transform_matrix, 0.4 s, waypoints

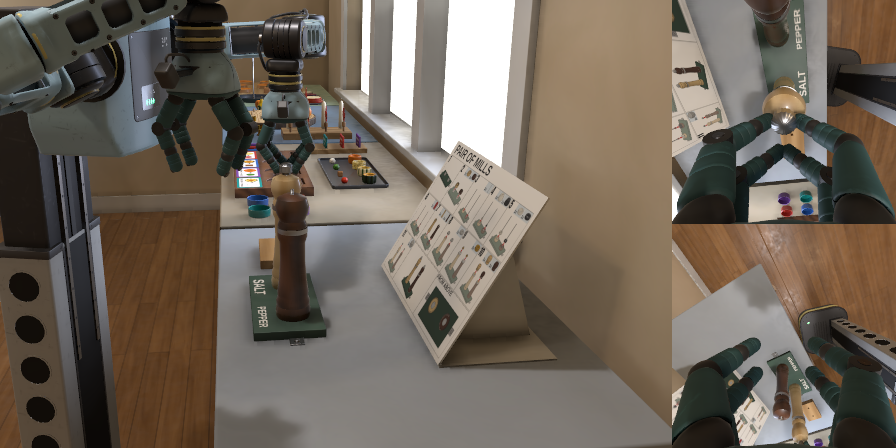R 314 -361 342, 0 0 -100, -98 21 0, 48, tips 18 -32 131, 19 32 131, -19 32 131, -19 -32 131. L 342 33 246, 0 0 -100, -99 -11 0, 16, tips 19 16 130, 19 -17 130, -19 -5 128, -19 5 128. Base. Camera 572 -1211 542, -10 95 -31, 99 11 1
right matrix: -0.214 -0.977 0.000 0.314 -0.977 0.214 0.003 -0.361 -0.003 0.001 -1.000 0.342; gripper: 0.048; thumb: 0.018 -0.032 0.131; index: 0.019 0.032 0.131; middle: -0.019 0.032 0.131; ring: -0.019 -0.032 0.131
left matrix: 0.113 -0.994 0.001 0.342 -0.994 -0.113 0.005 0.033 -0.005 -0.001 -1.000 0.246; gripper: 0.016; thumb: 0.019 0.016 0.130; index: 0.019 -0.017 0.130; middle: -0.019 -0.005 0.128; ring: -0.019 0.005 0.128
base: 0.000 0.000 0.000

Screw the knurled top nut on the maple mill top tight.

right matrix: -0.213 -0.977 -0.001 0.314 -0.977 0.213 0.002 -0.361 -0.002 0.001 -1.000 0.342
left matrix: -0.021 -1.000 0.000 0.345 -1.000 0.021 0.007 0.033 -0.007 0.000 -1.000 0.247; gripper: 0.002; thumb: 0.018 -0.007 0.119; index: 0.019 0.019 0.108; middle: -0.019 0.021 0.110; ring: -0.019 -0.021 0.110
